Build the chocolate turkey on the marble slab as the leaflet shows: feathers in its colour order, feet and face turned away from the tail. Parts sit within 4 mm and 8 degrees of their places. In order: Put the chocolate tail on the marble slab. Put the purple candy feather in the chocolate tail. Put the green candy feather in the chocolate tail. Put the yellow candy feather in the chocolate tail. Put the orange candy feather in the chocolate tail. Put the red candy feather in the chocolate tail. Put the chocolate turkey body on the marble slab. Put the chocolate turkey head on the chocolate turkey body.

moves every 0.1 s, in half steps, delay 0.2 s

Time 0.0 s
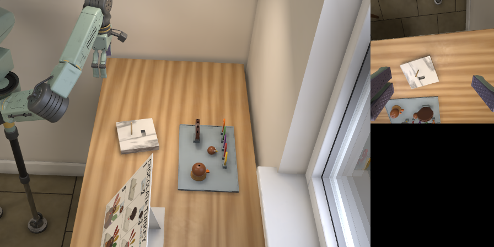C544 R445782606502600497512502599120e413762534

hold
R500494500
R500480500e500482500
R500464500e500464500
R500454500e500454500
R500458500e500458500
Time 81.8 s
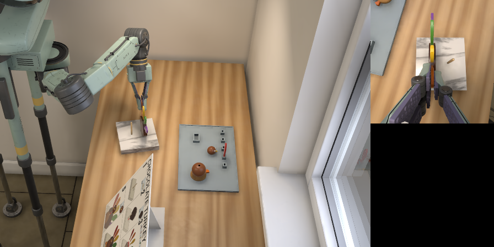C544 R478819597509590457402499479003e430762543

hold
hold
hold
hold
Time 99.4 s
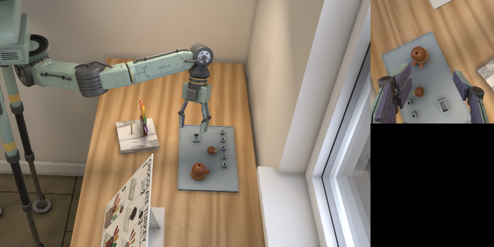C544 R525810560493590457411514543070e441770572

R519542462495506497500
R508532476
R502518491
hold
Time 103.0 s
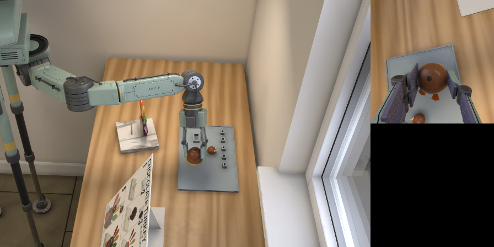C544 R525822546510588453403519515046e431775560

R468456522500460502500e447498467
R469460520500462500500
R469464520502462500500
R468464522500462500500
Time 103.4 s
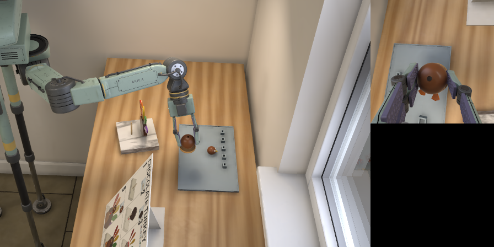C544 R518812550523588458403519487046e419771553

R468464522500462500500
R470468522500462502500
R468470522500460502500e452498485
R468472522500460500500e452500485
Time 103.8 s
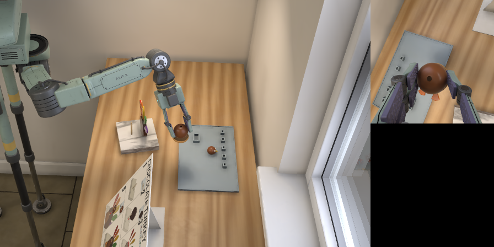C544 R512805555534587465410519461046e409771548

R468472522500462500500e456506484
R468474522502462502500e462512485
R468478522502462502500e465514486
R468480522500462500500e467514488
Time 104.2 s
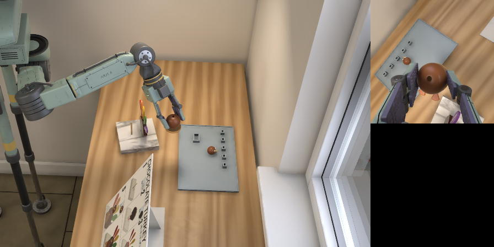C544 R505799560542587476425519437046e399771544

R468482522500462500500
R468484522500462500500
R468488522500462502500
R468488522500460502500
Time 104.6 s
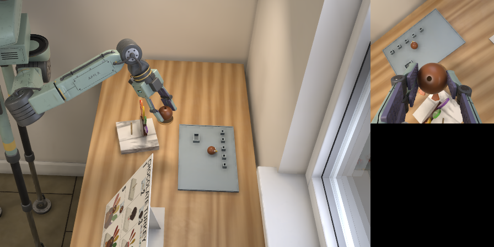C544 R498794565547588489445519419046e392775542

R468490522500460500500e480522492
R468492522500462500500e478520492
R466494525500462500500e475510495
R466496525500460502500e478514494
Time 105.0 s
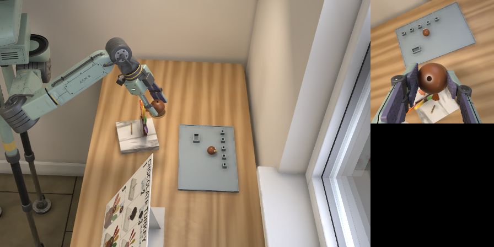C544 R491792569548588502469519407046e387780539

R466498523500460502500e489522494
R466500523502460500500e493530493
R468504522500462500500
R466504523500462500500
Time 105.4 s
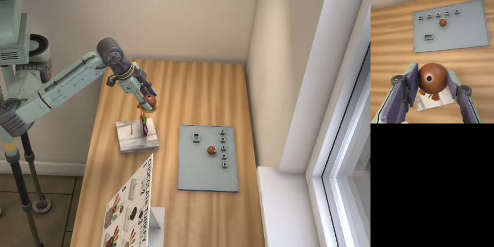C544 R484791574546588515497519402046e384783538

R466508523500462502500
R466512523500460502500
R468518522500460500500e501532496
R466528523500462500500e497532496
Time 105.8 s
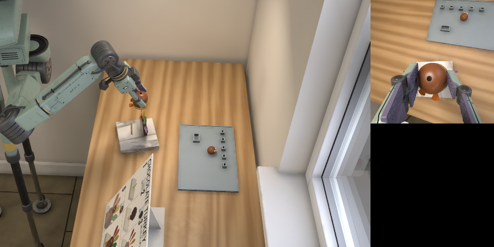C544 R477793579540588527524519405046e383790537

R466540523500464502500
R475558517500470502500
R486574511500482500500
R494576503500492500500e482552499
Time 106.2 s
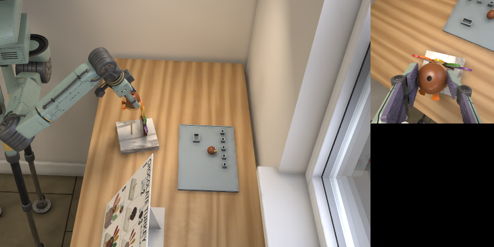C544 R470799584531588537548519415046e382797536

R498568500
R500554500
R500536500
R500516498
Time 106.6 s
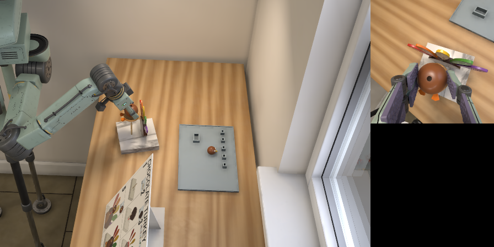C544 R469814585529588539553519418046e380809536

R498506500
hold
R500500500
hold
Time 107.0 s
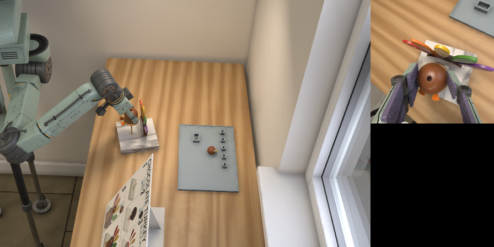C544 R469818585529588539553519417046e379812536

hold
R500506500
R500514500500502500500
R500520500
R500524500
R500530500
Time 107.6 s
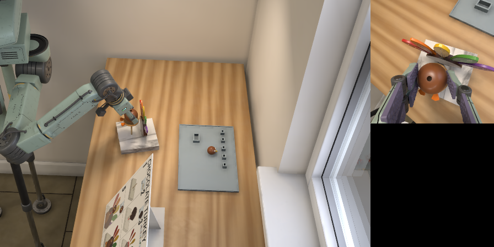C544 R469819585529588538553519417046e378813536

R500534500e490518502
R500536500e493518503
R500536500e491520504
R500536500e489520504
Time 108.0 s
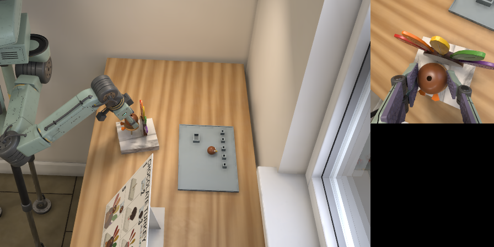C544 R469824584529588538552519417046e377817537

R500538500e489520504
R500530500e497520505
R500520500e501514504
hold
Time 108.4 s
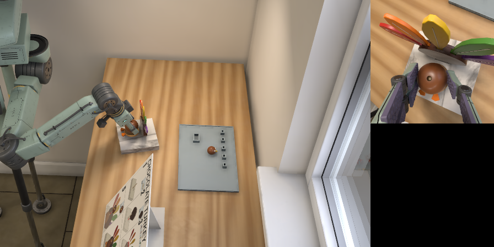C544 R469833584529588538553519417046e374822538

R500504500
hold
hold
R500502500498500500517
hold
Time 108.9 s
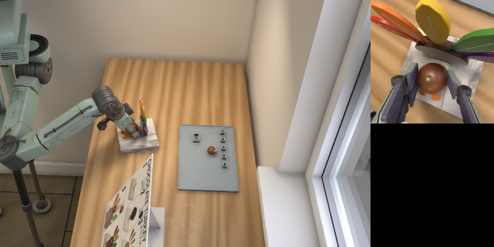C544 R469835584529587538552519417046e374824538

hold
R500500500
hold
hold
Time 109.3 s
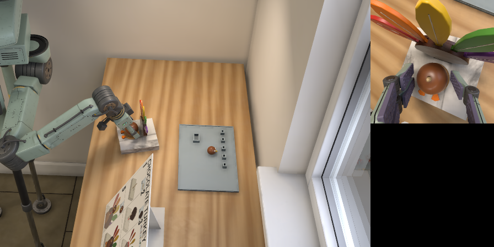C544 R469835584529588538552518417063e374824538

R500492500
R497478496
R495454493
R492430489e509454492
R491412487e506440491
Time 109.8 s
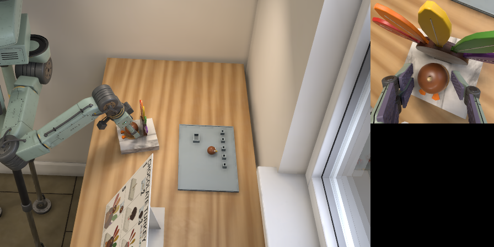C544 R468834584529588538552518417063e374823538

R493402485500502502500e513434491
R509404484500508502500e521430494
R534410483498518502500
R558422485495528505500
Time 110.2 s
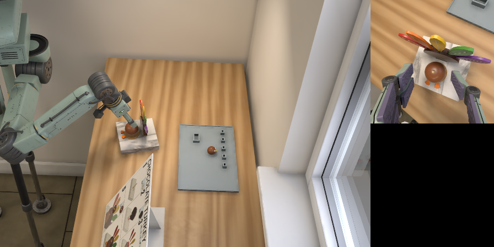C544 R467817582529588537552518416063e376811536

R575442488493534505500
R587460488493538505500e558424514
R590476489493540505500e556432518
R590486489493540505500e559440521
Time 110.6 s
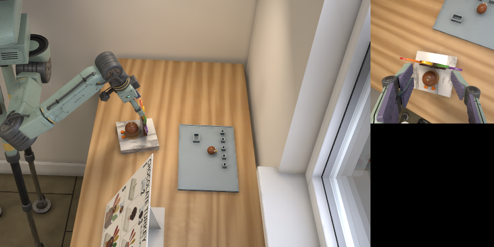C544 R477800578532590530536517408063e386795537

R590498489493540503500e562450525
R588510490493540503500e562460527
R588520490493540505500e567468530
R590530489493540505500e571474533
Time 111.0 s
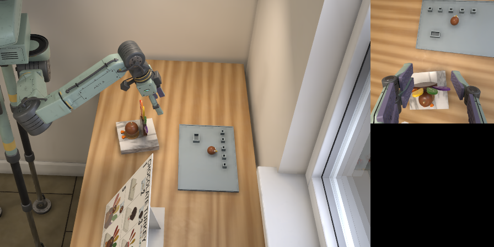C544 R496796576534593516508514401063e399782541

R588540490491540504500e572482535
R588550490491540504500e572492537
R590558489493540503500e577500542
R587570488493538505500e580508546
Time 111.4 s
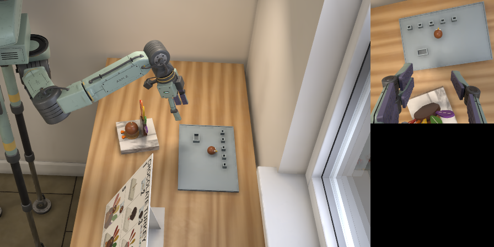C544 R514802574532595502480509402063e413776548

R581576489493536505500
R567572489493528503500
R551566490494520501500
R535554491496512501500
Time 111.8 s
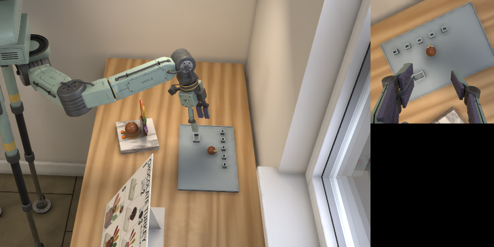C544 R531814572527596489454503411063e430777558

R519542494498506500500
R507524497
R502512498
hold
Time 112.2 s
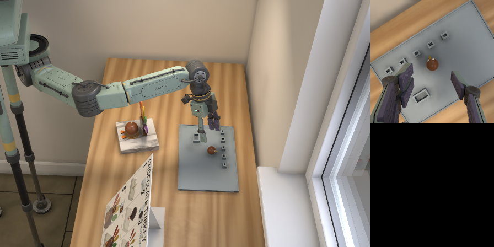C544 R539825571524596484445500416063e438782562

hold
hold
R502512500500500500487
R504526497
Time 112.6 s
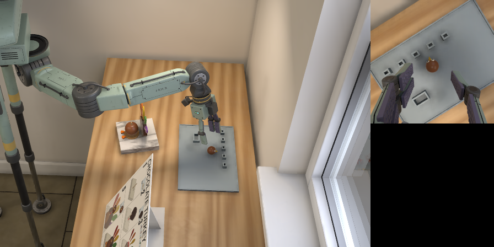C544 R540826571524596484445500416063e437783562

R507540497e500512498
R507548495
R509548496
R507548497
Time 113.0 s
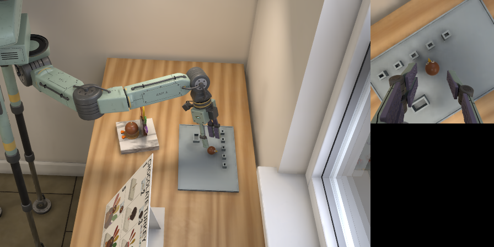C544 R541833570524596484445500416050e438785562

R507540497
R504526497500502498500
R502512498
hold
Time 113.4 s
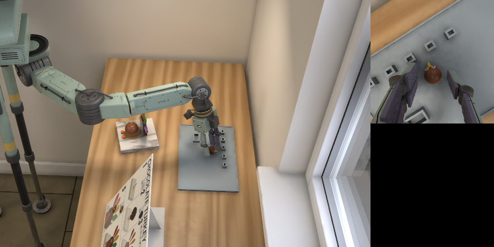C544 R542841569524596484445500416050e439790562

hold
hold
R500498500500500500476
hold
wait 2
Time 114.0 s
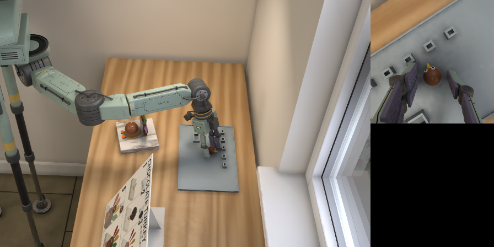C544 R542842569525596484445500417050e439791561

hold
hold
hold
hold
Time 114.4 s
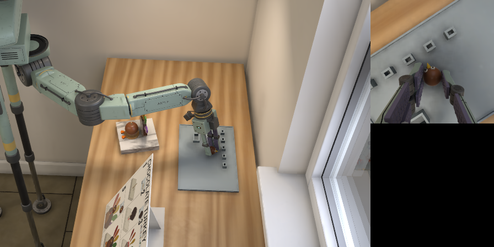C544 R542842569525596484445500417029e439791561

R500492500500498500496
R500478500
R498452500500496500500
R493424503500490500500e497458505
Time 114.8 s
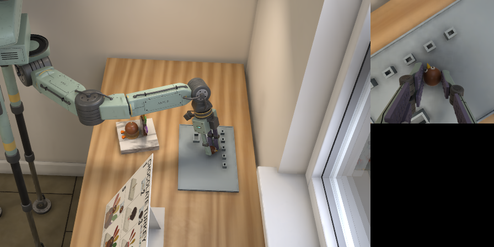C544 R542841569525596484445500416029e439791561

R487408505500482500500
R478410504500472500500
R474424505500462502500
R473442507500460502500
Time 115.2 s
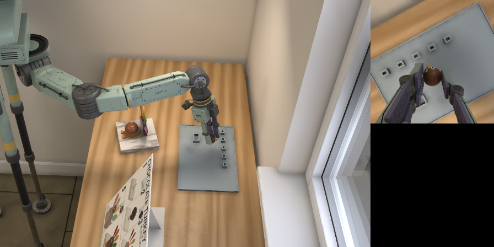C544 R540826570526595486453500412029e437784562

R473456507500460500500e477482484
R473468507500460500500e474488482
R473474507500460500500e476496482
R473478507500460502500e477504484
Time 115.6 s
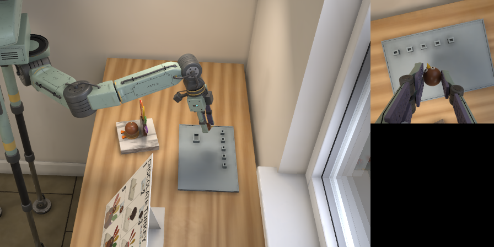C544 R535814571529596494480500402029e432779558

R471482508500460502500e477504484
R473486507502460502500e479504486
R473488507500460500500
R473492507500460500500
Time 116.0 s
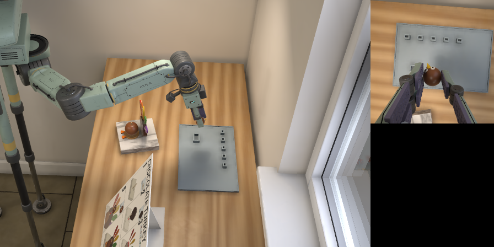C544 R529810573529596503509500400029e427779555

R471492508500460500500
R471492508500458502500
R473494507500460502500
R472494505500460502500e488506492
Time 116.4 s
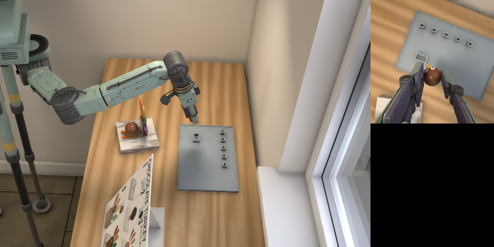C544 R523808574528595511538500407029e423781552

R472494505500460500500e488504492
R471492508500460500500e491504494
R471494510500460500500e495508495
R471494508500458502500e495506497
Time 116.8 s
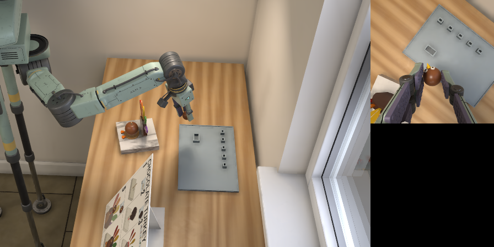C544 R517806575523596518563500422029e421782550

R472494505500460502500
R472492505500460500500
R473492507500460500500e491494498
R471494508500460500500e487480498
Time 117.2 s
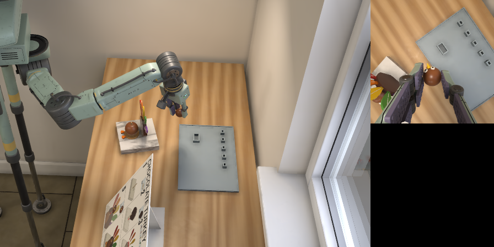C544 R511805577516596524582500443029e420784549

R471492508500460502500e490482500
R471492506500460502500e492480501
R472492505500460500500e492478501
R471494506500460500500e488482500
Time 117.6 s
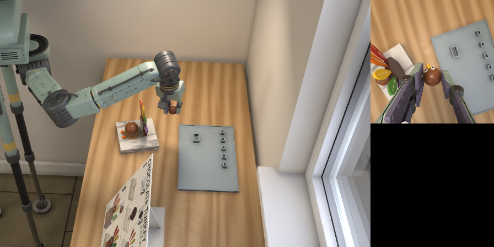C544 R505803578509596528595500469029e418782549

R471494508500460500500e490478502
R473494507500460502500e495478505
R472492505500458502500e499488504
R471492506500458500500e502496502
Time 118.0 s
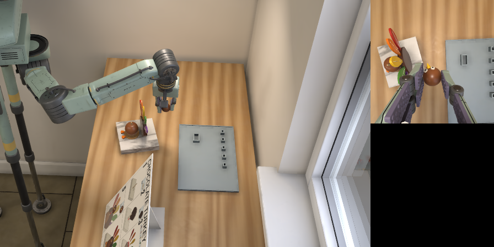C544 R499802580501596529600500498029e416777549

R471494508500460500500e492486501
R471494508500460500500e493482503
R471492506500460502500e496490503
R472492505500460502500e498494502
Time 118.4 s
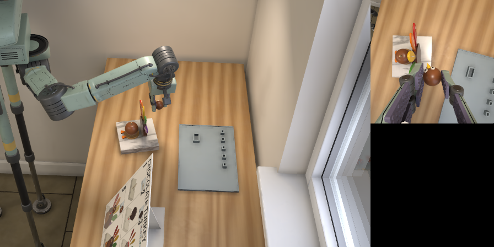C544 R494801581493596528597500524029e415775549

R472494505500460500500e493480503
R471494506500460500500e491480504
R471494506500460500500e494490501
R472498505500460502500e498500500
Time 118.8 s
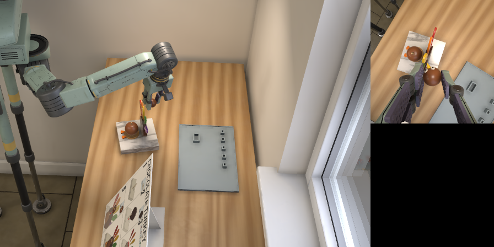C544 R487799582484596524584500554029e414772550

R472500505500460502500e494494501
R472502505500460500500e490486502
R472506505500460500500e486484501
R471510506500460500500e486486499
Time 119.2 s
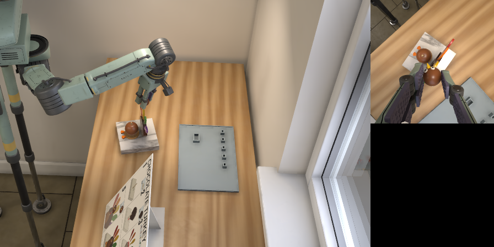C544 R481799583477596519565501576029e413770550

R471518506500460502500e487494496
R472524505500460502500e489504494
R474538505500462500500e490518488
R474554505500462500500e487524484
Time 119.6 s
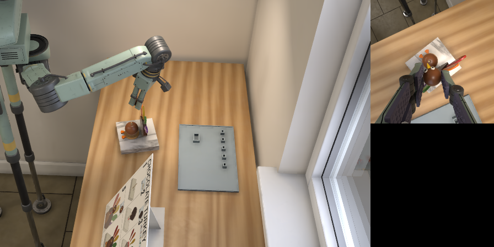C544 R475802584473596511540501591029e410768550

R478566504500468500500e484510489
R484570503500478500500e484506491
R492558500500490500500e490512492
R498542500502496500500e497516493
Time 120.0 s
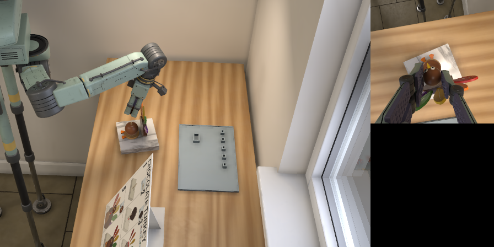C544 R471811585471596505518501598029e407771547

R500524500
hold
hold
hold
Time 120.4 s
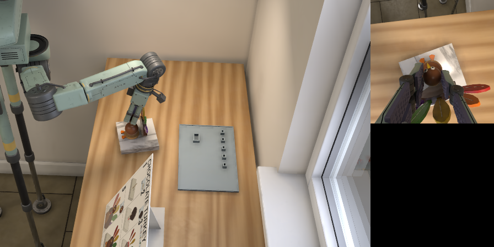C544 R470821585471595504514500599029e406773546

hold
R502506500498500500500
R502512498
R500516498498500500500
R500516500
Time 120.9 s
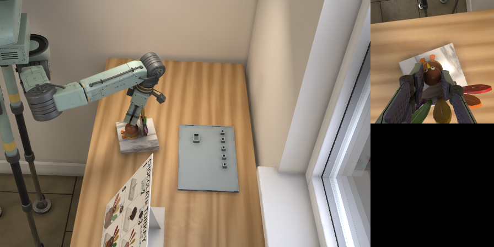C544 R470822585471596503514501599029e406773546

R500516500
R500514500
hold
hold
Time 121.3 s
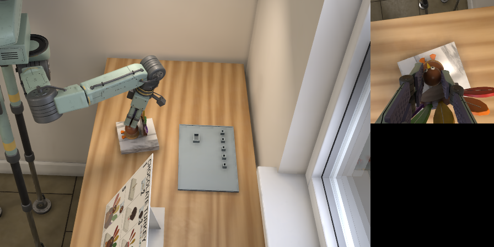C544 R470825585471596503514501599029e406775545

R500502500500500502521
hold
hold
R500500500
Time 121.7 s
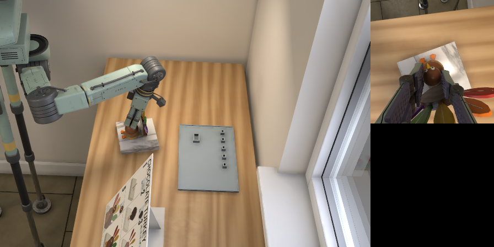C544 R470825585470595503514501599031e406776545

hold
hold
R500498500
R500488500
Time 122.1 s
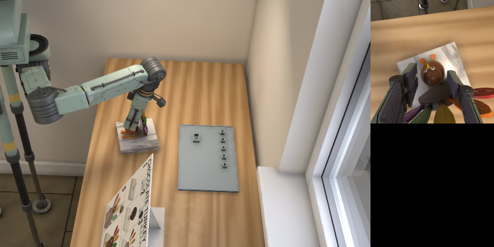C544 R470826585470595503514501599050e407776545

R500472500500500498500e497484505
R500452500501500494500e489474506
R500438500502500487500e478470504
R496442499504500479500e460480495
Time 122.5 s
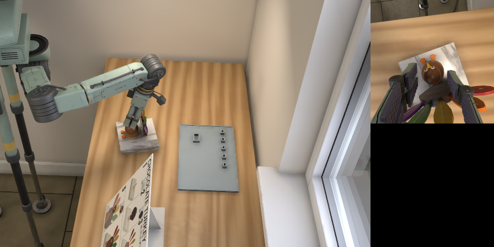C544 R470822585471596503514501599050e406774546

R493450497507500470500e442492486
R491460498508500466500e431504480
R492466500507500464500e431512480
R492468500509500464500e431520480
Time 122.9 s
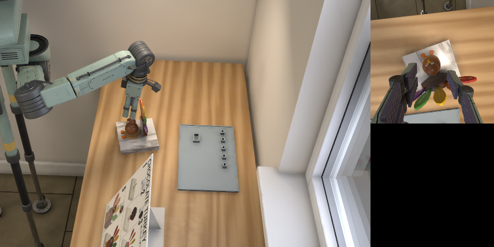C544 R469810585487599506513496599050e399770545

R492470500510500466500e433526482
R491470498508500466500e438530485
R491472498508500468500e443532488
R494476499507500474500
